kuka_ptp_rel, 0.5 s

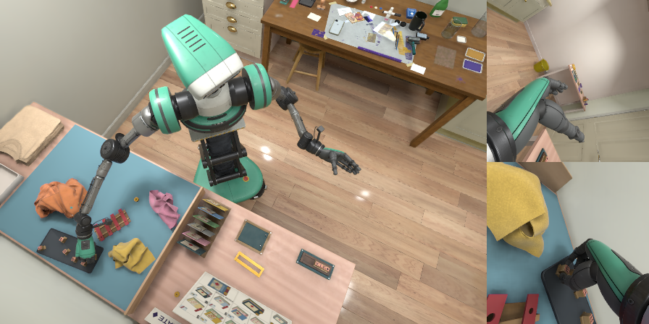R joints 8 62 0 48 93 -29 -60, 430 -744 30, 15 -33 -93, 99 -2 17, 8, tips 16 30 124, 16 64 125, 6 44 74, -10 41 66, -21 39 60. L joints -16 36 17 130 153 51 -11, 483 451 329, 98 -2 18, -6 -96 27, 96, tips 15 12 123, 21 -106 124, 4 -106 125, -13 -107 122, -28 -104 102. Torso joints 312. Base. Camera 760 -87 1390, -39 12 -91, 31 95 -1

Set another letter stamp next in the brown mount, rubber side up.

R: PTP_REL {A1 -1.65, A2 1.14, A3 0.44, A4 1.72, A5 -0.21, A6 0.05, A7 1.99}
R: GRIP(0.0)
R: SET_thumb({thumb_x 0.3, thumb_y 10.3, thumb_z -2.1})
R: SET_index({index_x 1.1, index_y -10.1, index_z -1.9})
R: SET_middle({middle_x 0.8, middle_y -0.1, middle_z -2.2})
R: SET_ring({ring_x 0.1, ring_y -0.3, ring_z -2.1})
R: SET_little({little_x -0.3, little_y 0.3, little_z -1.7})
